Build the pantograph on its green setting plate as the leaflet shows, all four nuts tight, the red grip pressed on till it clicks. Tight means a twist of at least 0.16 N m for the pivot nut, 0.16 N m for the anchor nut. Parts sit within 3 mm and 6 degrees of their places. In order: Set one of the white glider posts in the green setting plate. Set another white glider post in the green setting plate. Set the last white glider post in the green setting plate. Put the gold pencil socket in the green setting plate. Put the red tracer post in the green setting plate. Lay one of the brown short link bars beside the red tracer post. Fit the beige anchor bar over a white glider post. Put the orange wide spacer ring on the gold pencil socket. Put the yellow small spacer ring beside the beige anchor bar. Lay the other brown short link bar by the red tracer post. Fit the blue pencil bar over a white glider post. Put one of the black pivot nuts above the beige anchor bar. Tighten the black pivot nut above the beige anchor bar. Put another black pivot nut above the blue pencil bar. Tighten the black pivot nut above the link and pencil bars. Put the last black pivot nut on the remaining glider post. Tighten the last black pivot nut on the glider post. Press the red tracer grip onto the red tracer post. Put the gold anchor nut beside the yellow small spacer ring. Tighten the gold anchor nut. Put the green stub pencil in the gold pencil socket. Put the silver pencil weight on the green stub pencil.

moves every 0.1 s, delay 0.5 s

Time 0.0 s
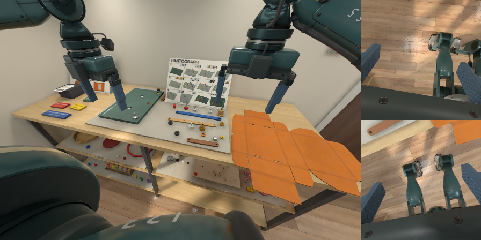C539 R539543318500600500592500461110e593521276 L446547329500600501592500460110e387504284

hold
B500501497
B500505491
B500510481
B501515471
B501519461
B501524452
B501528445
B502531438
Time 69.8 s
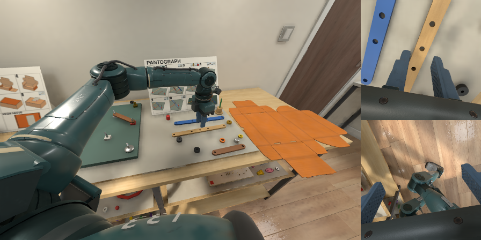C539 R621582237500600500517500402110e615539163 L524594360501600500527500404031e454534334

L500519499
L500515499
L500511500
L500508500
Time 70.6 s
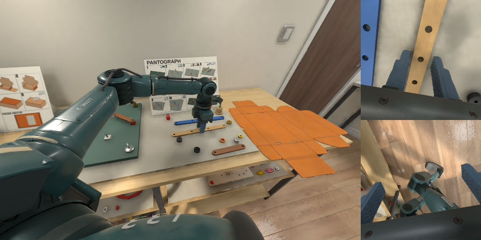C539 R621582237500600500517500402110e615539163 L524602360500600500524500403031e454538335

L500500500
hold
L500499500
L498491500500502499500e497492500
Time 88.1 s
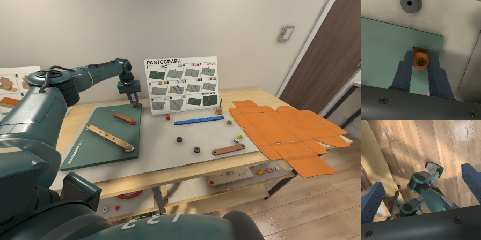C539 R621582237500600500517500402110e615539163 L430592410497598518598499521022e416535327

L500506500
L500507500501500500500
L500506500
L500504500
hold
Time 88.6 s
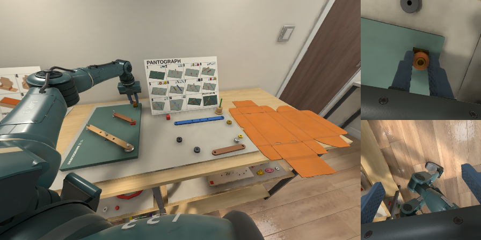C539 R621582237500600500517500402110e615539163 L430594410496598519598500521022e416536327

hold
L500501500500500500514
L500501500500500500510
hold
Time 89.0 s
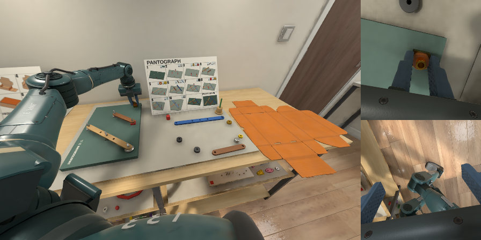C539 R621582237500600500517500402110e615539163 L430596410496598520598500521022e415536327

hold
L499494500
L500483500
L502470495500503500500e494485495
L505460487500506500500e486479489
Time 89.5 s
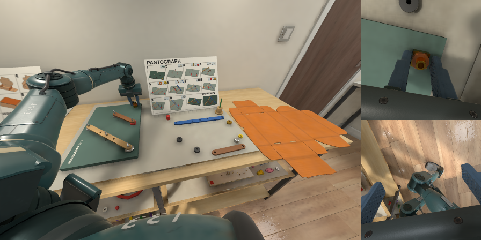C539 R621582237500600500517500402110e615539163 L431596410496598520598500521032e415537327

L509463474500508500496e475483483
L514475461500509500500
L518488453499509500500
L522495450499509500500
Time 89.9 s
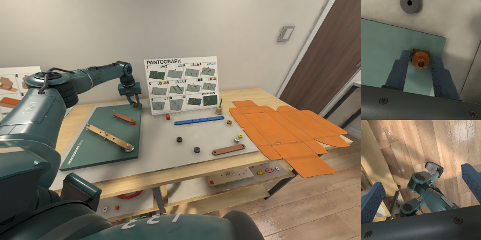C539 R621582237500600500517500402110e615539163 L431592410496598520598500521032e415534326

L529499454499509500500
L537501459499509500500
L544501467499509500500e502496501
L550501475499509500500e512492509
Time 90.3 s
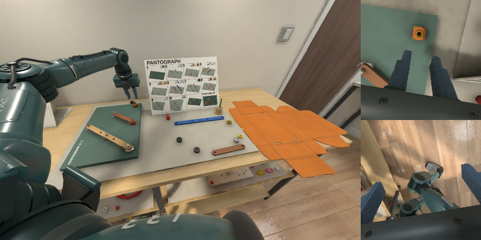C539 R621583237500600500517500402110e615539163 L435579398498598521600500509028e402529317

L554500482499509499500e522489516
L555501486499509499500
L554500487499509500500
L554501488499509500500
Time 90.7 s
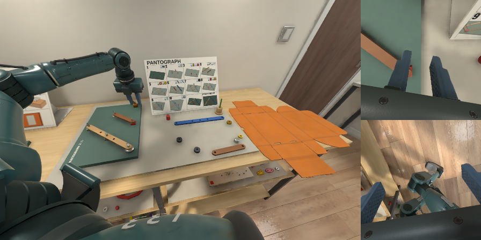C539 R621583237500600500517500402110e615539163 L448578380500598520600500496028e398530314

L555500488500509500500
L555500488500509499500e537491516
L554500487500509499500
L553500488500509500500
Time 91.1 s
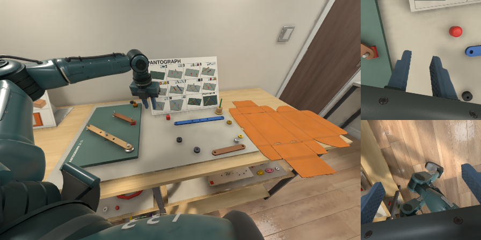C539 R621583237500600500517500402110e615539163 L470578372503598520599500484028e408526321

L554500488500509500500
L554500488500509500500e545497509
L554500487500509499500e546496506
L554500487500509499500e546497503
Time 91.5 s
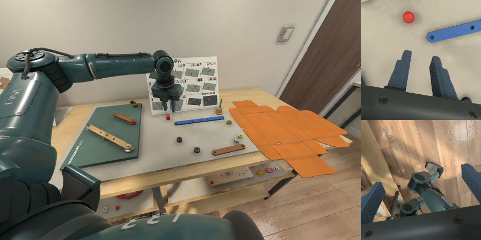C539 R621583237500600500517500402110e615539163 L493578367505598519596500471028e423523328

L554500488500509500500
L554500488500509500500
L554500488500509500500
L554500488500509500500e550504491
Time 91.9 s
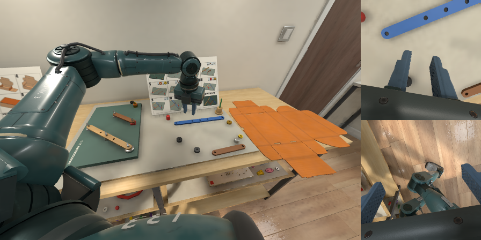C539 R621583237500600500517500402110e615539163 L516578362507598518591501459028e442521332

L554501488500509499500e551503487
L553505488500509499500
L548515489500509500500
L539526491500508500500
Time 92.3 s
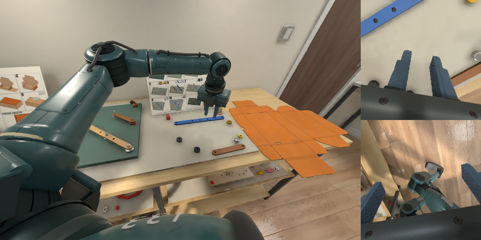C539 R621582237500600500517500402110e615539163 L539578357509598516585500447028e463522331

L527533494500508500500
L514532497501509499500
L505523499501507499500
L501511501
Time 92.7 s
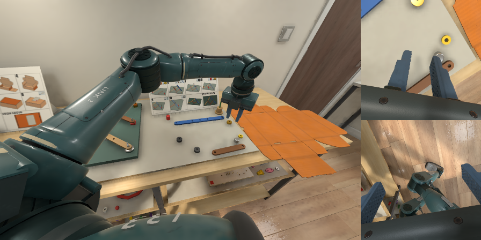C539 R621582237500600500517500402110e615539163 L561580352511598514577500436028e485526325

L500503501500501500500
hold
hold
L499508501
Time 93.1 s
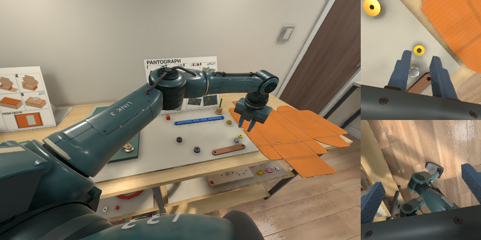C539 R620582237500600500518500402110e615539163 L571592349513598512569500427028e492534322

L499515501
L499519501
L499516501e501504500
L499512501e499504500
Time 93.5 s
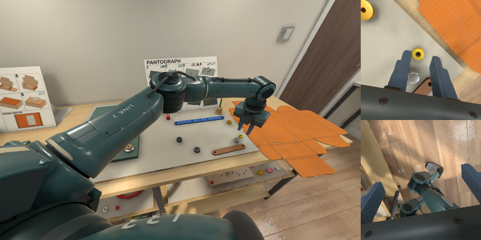C539 R621582237500600500518500402110e615539163 L571594349513598512567500426028e492535322

L499506501e500503501
L499503500e499500500
Re500500501 L500501500e500500500
Le501502500
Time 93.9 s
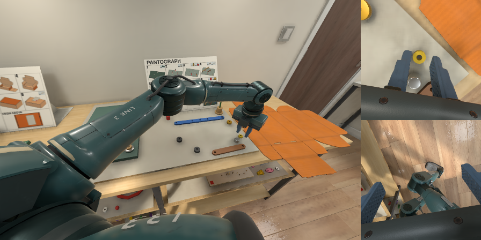C539 R621582237500600500517500402110e615539163 L571600350513598512567500426028e492538322

hold
hold
L500501500500500500482
hold
